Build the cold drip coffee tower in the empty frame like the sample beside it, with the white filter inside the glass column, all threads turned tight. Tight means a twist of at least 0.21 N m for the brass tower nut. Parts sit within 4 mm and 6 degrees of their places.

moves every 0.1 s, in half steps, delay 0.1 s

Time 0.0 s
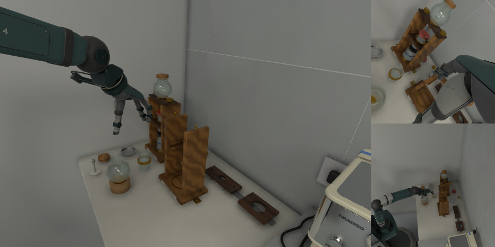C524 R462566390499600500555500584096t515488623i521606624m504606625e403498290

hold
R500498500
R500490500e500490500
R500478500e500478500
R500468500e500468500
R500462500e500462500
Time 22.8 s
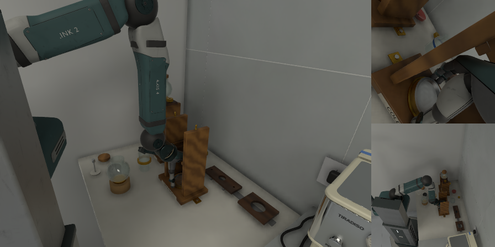C524 R501627406515598489567498575086t515495624i521596626m504596626e471488384

R478474486
R470478480
R467486476
R467492476
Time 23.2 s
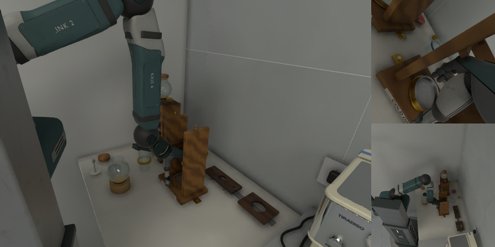C524 R496622402515598489567498575089t515495624i521599626m504599626e469482382

R468494479
R470494478
R474488475499504502500
R481480474501508503500
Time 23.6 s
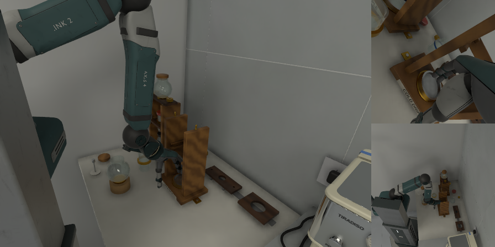C524 R490621398515598489567498574089t515495624i521599626m504599626e468480381

R495462476504512506500
R510444483504516506500
R519420497507518510500
R521404512508518512500
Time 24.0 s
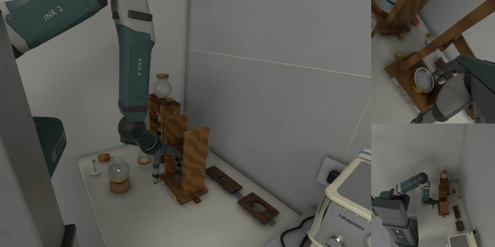C524 R490610395509599491575499567089t515495624i521599626m504599626e463469375

R522394525508516512500
R523394532508514512500
R527396538508514512500
R531400542506514511500
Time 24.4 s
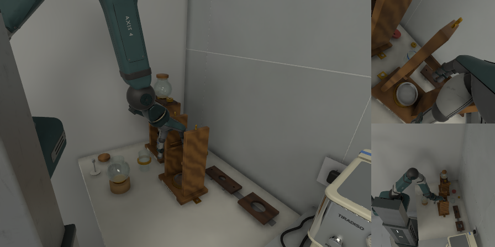C524 R494590400501600496581502559089t515494624i521599626m504599626e451455368

R533402548506512511500
R534406550506512511500
R530410560506512511500
R526418569506510511500
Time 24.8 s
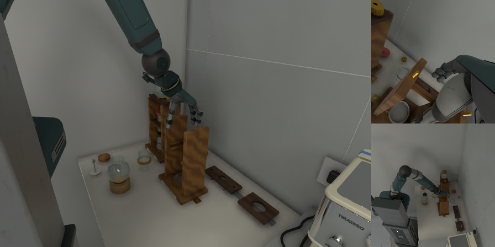C524 R501568412491600501586507551089t515494624i521599626m504599626e437446361

R522438578506508511500
R523460587506508511500
R525484596507508510500
R528500604507508510500
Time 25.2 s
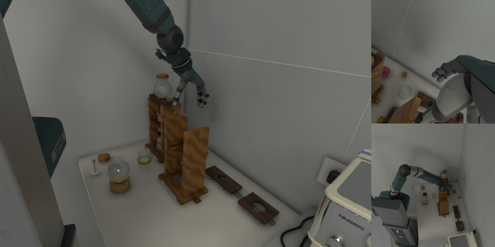C524 R506558429483598506588512546089t515494624i521599626m504599626e438448366

R531510608507508510500
R531514608507508510500
R528516600508508508500
R525514588506508507500
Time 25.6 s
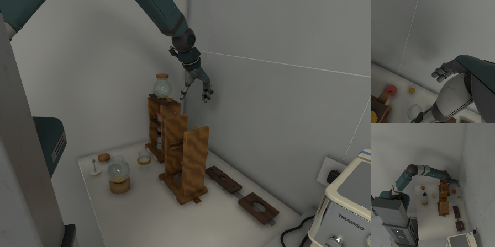C524 R511560449477597510589517542089t515494624i521599626m504599626e445455375

R517510565505506504500
R512506542503504503500
R504502521
R501502507502502501500
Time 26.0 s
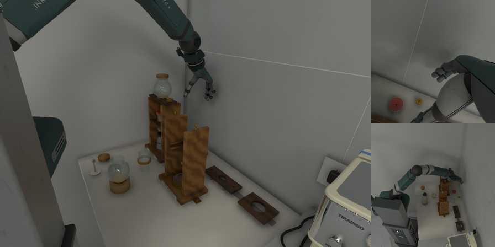C524 R515562461474596513590519539089t515494624i521599626m504599626e450464384

hold
hold
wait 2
B498500500
B497500500
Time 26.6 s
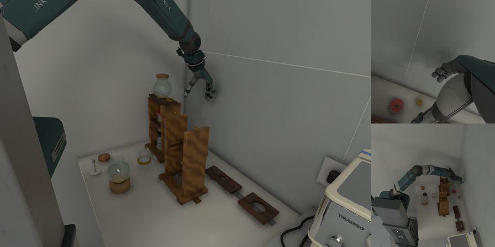C524 R515562461474595514590519538089t515494624i521599626m504599626e450464384

B495500500
B494500500
B493500500
B492500500
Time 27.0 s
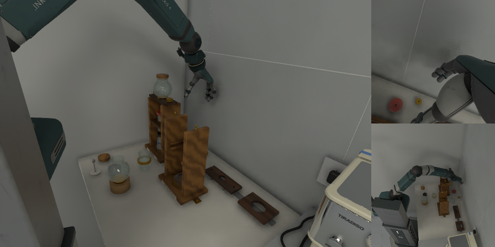C524 R515563459474595514590519539089t515494624i521599626m504599626e451464382

B491500500
B490500500
B490500500
B489500500
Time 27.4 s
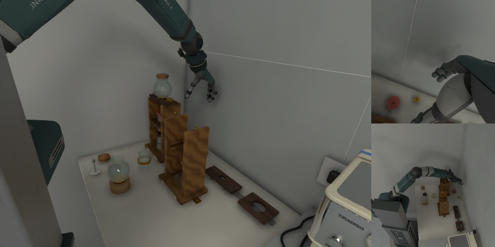C524 R517562456474595514590519538089t515494624i521599626m504599626e452464378

B489500500
B489500500
B489500500
B489500500
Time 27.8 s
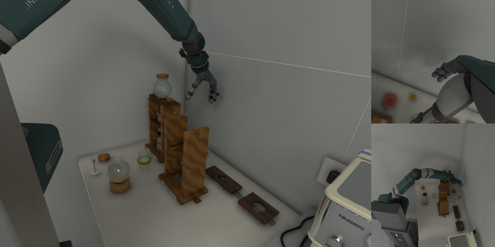C524 R518562451474595514590519538089t515494624i521599626m504599626e453464373

B490500500
B491500500
B491500500
B492500500
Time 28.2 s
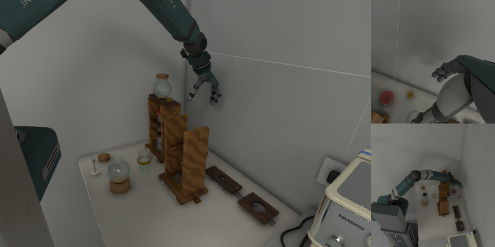C524 R519562447474595514590519538089t515494624i521599626m504599626e454464370

B493500500
B494500500
B495500500
B497500500
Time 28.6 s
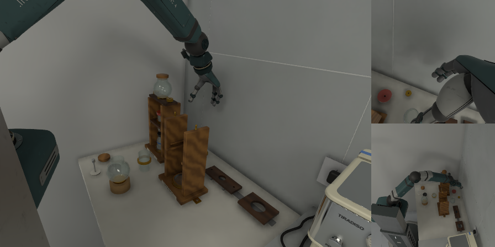C524 R520562445474595514590519538089t515494624i521599626m504599626e455464368

hold
B499500500
hold
hold
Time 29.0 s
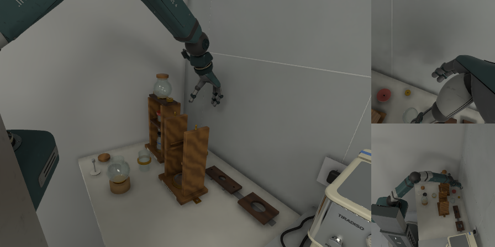C524 R520563444474595514590519539089t515494624i521599626m504599626e455464367

hold
hold
hold
hold
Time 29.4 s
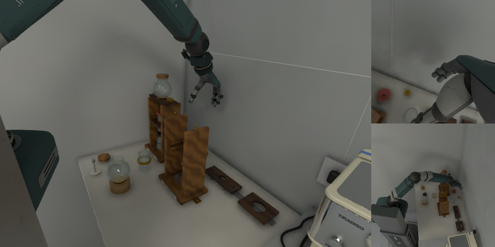C524 R520562444474595514590519539089t515494624i521599626m504599626e455464367

hold
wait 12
R501506498499504502500t500505500i500496500m500496500
R501516498499508506500
R502528496500514511500t500501500i500500499m500501500
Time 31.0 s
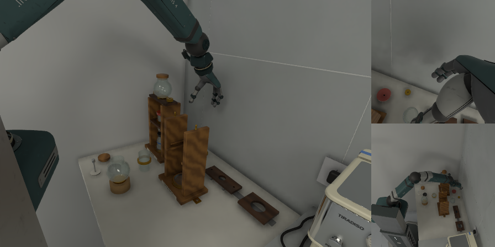C524 R520563444473595515591520537085t515497625i521596626m504597626e455464367

R501538494498522514500t500504501i500498501m500499500
R500548491498526519500t501500500i500501500m500500499
R501554492497530521500t500506501i500496501m500497500
R501556492496530520500t500509500i500494500m500496500
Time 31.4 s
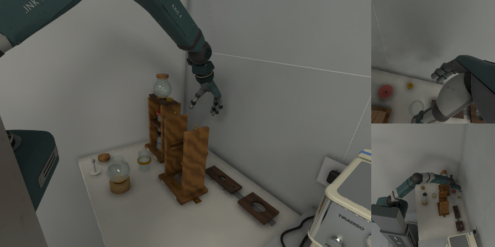C524 R520572443465592518592531522081t515500625i521595626m504596625e458468369

R502556490496532520500t500513500i500491500m500496500
R500556489494532519500i500493500m500496500
R500556489494532519500t500492499i500505499m500502500
R500556489494532519500
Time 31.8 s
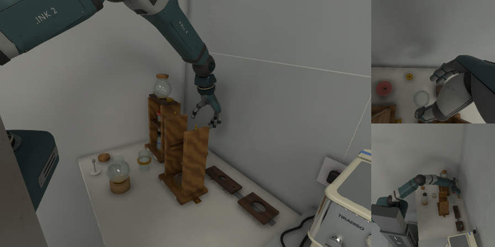C524 R520585441456586525589546497064t515510625i521588626m504591625e464478373

R502556490493532516500
R500556489493532516500i500502500
R500556491491532516500
R500550491492530514500
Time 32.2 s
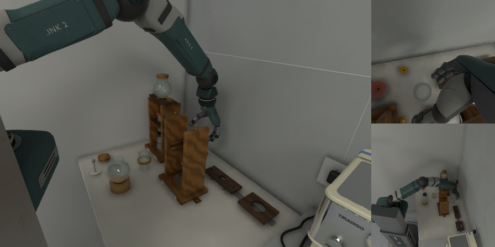C524 R519596439452582531579556474080t515500624i521594625m504594625e468487376

R501544494492526512500
R500532496494520508500
R499522497496512505500
R499510497499506502500
